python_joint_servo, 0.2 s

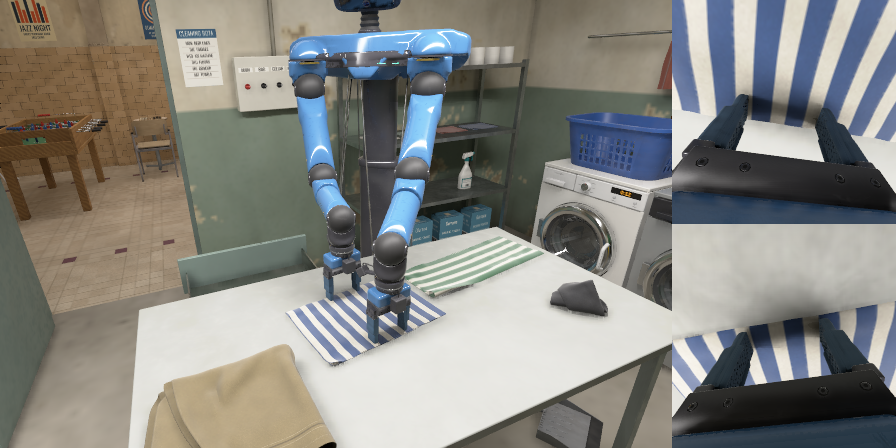R joints -32 36 57 0 -93 -21, 558 82 859, 0 0 -100, -80 60 0, 79. L joints 3 49 32 0 -81 49, 686 248 857, 0 0 -100, -79 61 0, 80. Torso joints 712. Base. Camera 1454 434 1476, -85 -35 -39, -37 93 -3
right.servo_j([-0.557, 0.630, 0.989, -0.002, -1.619, -0.366])
right.gripper.move(0.079)
left.servo_j([0.054, 0.860, 0.553, 0.002, -1.413, 0.860])
left.gripper.move(0.080)
torso.move(0.712)
base.move(0.000, 0.000, 0.000)

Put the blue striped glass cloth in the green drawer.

right.servo_j([-0.559, 0.629, 0.976, -0.001, -1.606, -0.365])
left.servo_j([0.054, 0.863, 0.535, 0.002, -1.397, 0.861])
